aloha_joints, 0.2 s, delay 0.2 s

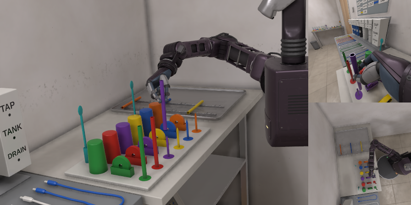R joints 109 62 -96 119 116 -41 44, 428 -62 198, -29 64 -71, 91 40 -1, 2, tips 13 27 104, 13 47 105, 5 37 55, -8 33 50, -18 33 45. Torso joints 523. Base. Camera 245 1124 555, 17 -94 -29, -99 -15 -9
[1.911, 1.089, -1.682, 2.081, 2.027, -0.721, 0.764, 0.02, 0.013, 0.027, 0.104, 0.013, 0.047, 0.105, 0.005, 0.037, 0.055, -0.008, 0.033, 0.050, -0.018, 0.033, 0.045, 0.523, 0.000, 0.000, 0.000]

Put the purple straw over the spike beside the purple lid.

[1.867, 1.074, -1.676, 2.097, 2.033, -0.659, 0.759, 0.00, 0.014, 0.035, 0.102, 0.015, 0.039, 0.103, 0.005, 0.038, 0.054, -0.008, 0.034, 0.050, -0.018, 0.034, 0.044, 0.523, 0.000, 0.000, 0.000]
